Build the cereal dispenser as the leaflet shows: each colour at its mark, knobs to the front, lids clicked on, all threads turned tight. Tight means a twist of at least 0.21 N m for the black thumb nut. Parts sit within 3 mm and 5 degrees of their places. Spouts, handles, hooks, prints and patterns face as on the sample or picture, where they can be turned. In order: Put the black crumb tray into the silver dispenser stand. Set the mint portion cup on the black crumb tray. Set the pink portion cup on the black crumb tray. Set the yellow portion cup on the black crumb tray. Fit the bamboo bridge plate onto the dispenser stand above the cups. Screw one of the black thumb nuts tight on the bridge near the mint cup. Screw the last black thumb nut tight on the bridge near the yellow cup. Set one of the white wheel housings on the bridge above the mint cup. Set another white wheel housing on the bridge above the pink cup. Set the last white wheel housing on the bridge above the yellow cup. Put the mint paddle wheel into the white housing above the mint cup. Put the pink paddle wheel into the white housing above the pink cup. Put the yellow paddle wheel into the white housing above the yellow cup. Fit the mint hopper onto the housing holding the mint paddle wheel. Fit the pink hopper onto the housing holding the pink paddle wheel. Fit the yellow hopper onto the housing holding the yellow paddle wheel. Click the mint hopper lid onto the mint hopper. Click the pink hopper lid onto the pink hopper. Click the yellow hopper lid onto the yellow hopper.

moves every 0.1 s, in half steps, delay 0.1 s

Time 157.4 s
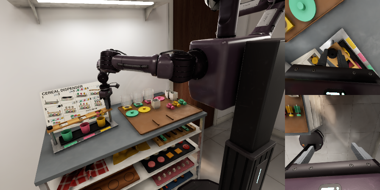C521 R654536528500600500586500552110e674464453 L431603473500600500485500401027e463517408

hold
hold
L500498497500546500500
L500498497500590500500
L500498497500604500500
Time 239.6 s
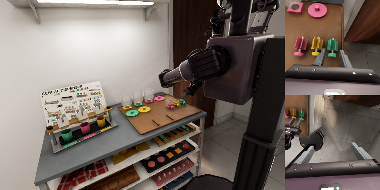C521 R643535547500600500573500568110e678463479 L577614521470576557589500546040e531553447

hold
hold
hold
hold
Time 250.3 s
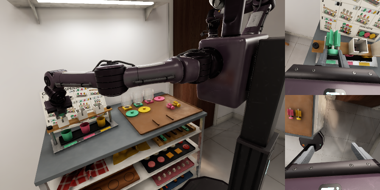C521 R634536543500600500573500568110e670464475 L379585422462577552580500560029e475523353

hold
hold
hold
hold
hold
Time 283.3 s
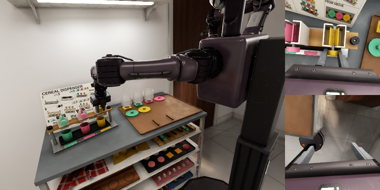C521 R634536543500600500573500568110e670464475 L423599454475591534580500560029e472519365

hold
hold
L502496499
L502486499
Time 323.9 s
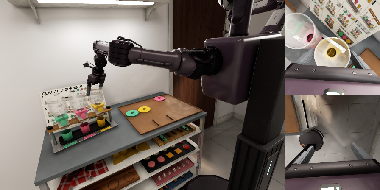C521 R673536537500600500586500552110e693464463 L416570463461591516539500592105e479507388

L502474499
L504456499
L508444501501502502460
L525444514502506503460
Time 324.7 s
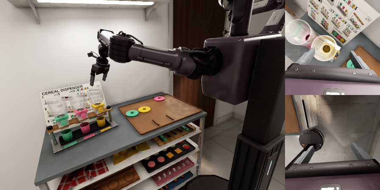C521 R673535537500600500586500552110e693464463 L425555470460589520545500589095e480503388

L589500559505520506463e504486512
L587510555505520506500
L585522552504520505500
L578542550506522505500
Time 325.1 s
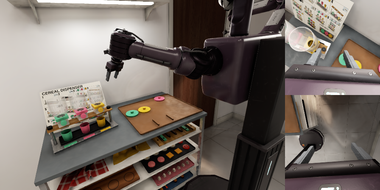C521 R673536537500600500586500552110e693464463 L444555483459587528557501582065e480501390

L567562545506524505500
L553578536506522505500
L543586528506522505500
L534592520508522504500e493528500
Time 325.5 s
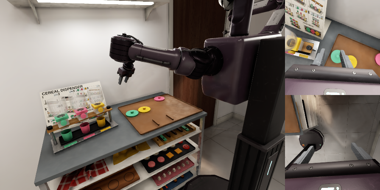C521 R673536537500600500586500552110e693464463 L459568493460583538570501571044e479504393

L527596517508522504500
L521600512508522504500e492544499
L516602508506520505500e493548497
L512600506505518504500e496546501
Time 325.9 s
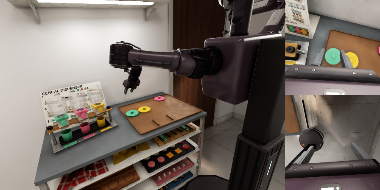C521 R673536537500600500586500552110e693464463 L466589497465580548581500559044e477512393

L509600506507518503500e495550504
L504596502507514503500
L500586500504510502500
L500564500e498534514
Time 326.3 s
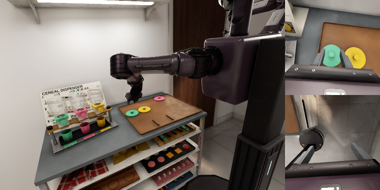C521 R673536537500600500586500552110e693464463 L468612499470577556588500548044e476522394

L499540498501502502500
L499518496
L500504497
hold
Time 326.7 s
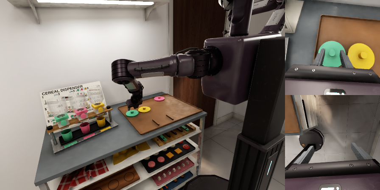C521 R673536537500600500586500552110e693464463 L468622499470577557589500546044e476527396

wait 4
L499498498
hold
hold
L500504500
L500512503
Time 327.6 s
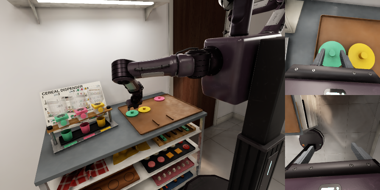C521 R673536537500600500586500552110e693464463 L468622499470577557589500546044e476527396

L501522502
L500528500
L500524500
L499516498
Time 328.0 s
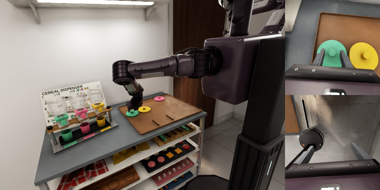C521 R673536537500600500586500552110e693464463 L468627500470577557589500546044e477529398

hold
hold
L502498499
L502498499500500500460
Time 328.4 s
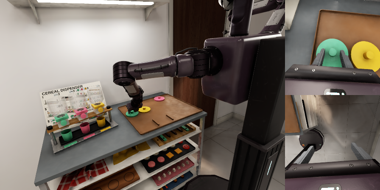C521 R673536537500600500586500552110e693464463 L468629500470577557589500546044e477530399

L502498499500500500460
L502498499500500500460
hold
L500498497500500500460
hold
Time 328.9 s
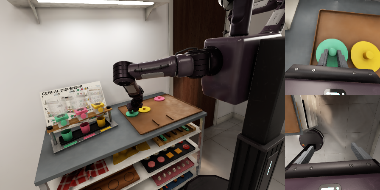C521 R673536537500600500586500552110e693464463 L468629500470577557589500546023e477530399

hold
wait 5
L502486499
L502470499
L499444498502496499500
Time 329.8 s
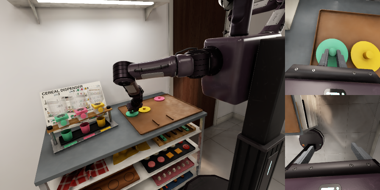C521 R673536537500600500586500552110e693464463 L468628500470577557589500546021e477529399

L496420495500492500500
L495404494500488500500
L493398493500486500500e500470483
L490394493500484500500e503464488
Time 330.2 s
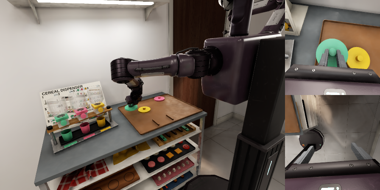C521 R673536537500600500586500552110e693464463 L467612499468577556586500551021e476525393

L487394489500482500500
L482396486500482500500
L477398482498480501500
L472398478498478501500
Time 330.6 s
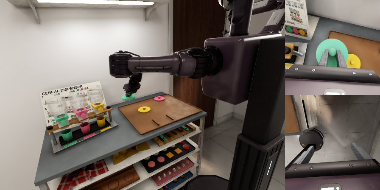C521 R673536537500600500586500552110e693464463 L464589497461576551579499561021e477518389

L468400473500478500500
L459404468500478500500
L453412462500478500500
L444420457500478500500e504478492
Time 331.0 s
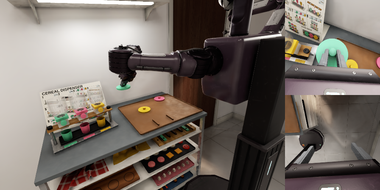C521 R673536537500600500586500552110e693464463 L457568492453576544569500573021e477514388

L435428451500478500500e505478489
L427440444498478501500
L424454439498478501500
L420470437500478500500
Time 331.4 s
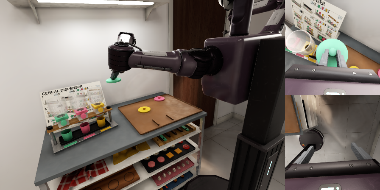C521 R673536537500600500586500552110e693464463 L443552482447577536556500583021e478510384

L416482435500478500500
L416492435500478500500
L416498432501478502500
L416502432500480503500
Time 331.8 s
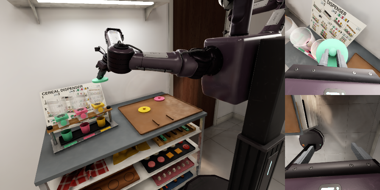C521 R673536537500600500586500552110e693464463 L424548468442577526541500591021e478512380

L417504434498480501500
L419502435500482500500
L419504435501482502500e502498496
L417506434501484502500
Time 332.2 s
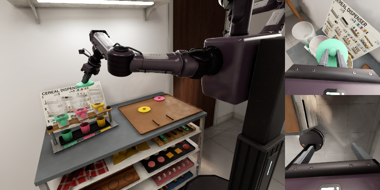C521 R673536537500600500586500552110e693464463 L405549454439577517527500596021e479514378

L419506435501486502500
L426516442500488503500
L438522451500490503500
L461524469
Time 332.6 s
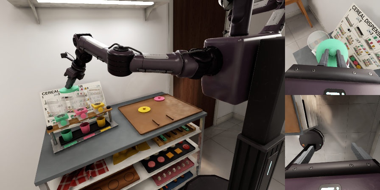C521 R672535537500600500586500552110e693464463 L387552440437577511516500599021e479514378

L485520486
L499510496
hold
hold
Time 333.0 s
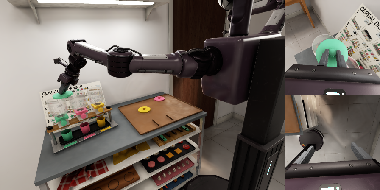C521 R672535537500600500586500552110e693464463 L381557435436576509514500599021e478515378

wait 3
L504498499
hold
hold
L504496499
hold
hold
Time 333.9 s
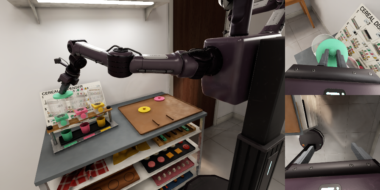C521 R672536537500600500586500552110e693464463 L381557436436576509514500599021e478515378

L495494494495500506500
L485490486489500513500
L479492481489500515500
L478494479491500514500
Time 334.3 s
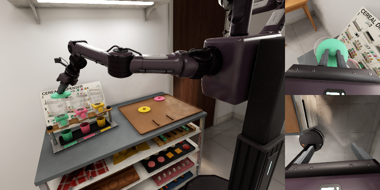C521 R672536537500600500586500552110e693464463 L379556434432573505514506599021e478515378

L483498483
L489502488
L495508494
L499510498
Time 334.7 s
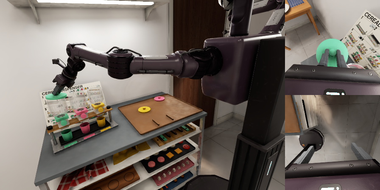C521 R672535537500600500586500552110e693464463 L375557431428570503513509599021e478516377

L496506495
L495500494
L497498492503500498500
L499500496505500494500
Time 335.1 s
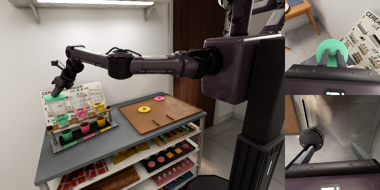C521 R672536537500600500586500552110e693464463 L373558430429570503514509599021e478516377

L500504497507500490500
L500506497508500487500
L502506499507500490500
L503504498505500494500
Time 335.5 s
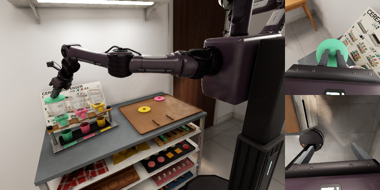C521 R672535537500600500586500552110e693464463 L372560430435575508514502599021e478515380

L503500498502500496500
hold
hold
hold
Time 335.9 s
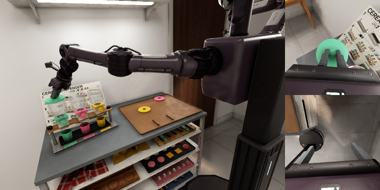C521 R672535537500600500586500552110e693464463 L372560430437577509514501599021e478515382

L504506499
L504514499
L503520498
L500528497500500497500
